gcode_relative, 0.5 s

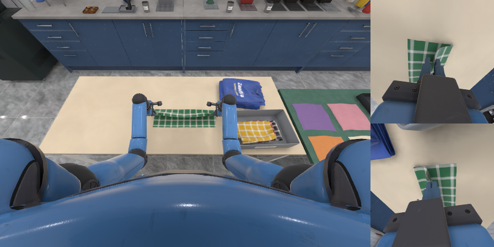R 580 -221 101, 24 9 -97, -97 1 -24, 2. L 583 234 102, 24 -9 -97, 97 1 24, 13. Base. Head 0 62. Camera 95 0 863, 47 0 -88, 0 -100 0

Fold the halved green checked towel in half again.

T1 G91 G1 X-30.1 Y-0.3 Z-34.4 A0.0 B4.2 C0.4 S0.1
T2 G91 G1 X-30.4 Y0.3 Z-34.0 A0.4 B4.3 C-0.2 S6.6
